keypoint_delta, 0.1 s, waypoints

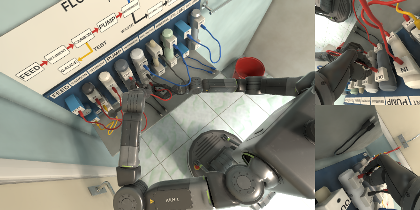R -110 832 436, -86 -9 50, -49 41 -77, 0, tips 14 37 123, 24 51 126, 7 51 125, -10 40 63, -21 39 58. L -179 667 377, -32 24 92, -34 -93 12, 5, tips 15 -37 125, 24 -56 124, 6 -59 126, -10 -40 66, -22 -39 60. Base. Camera 972, -10 92 37, 99 11 0

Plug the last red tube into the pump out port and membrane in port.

R498500504500500500500500500t501506498i499495498m500496498r500500501l501500501 L500500501502506499499496500t500493500i500504501m501506500r500500500l500500500 B500500500
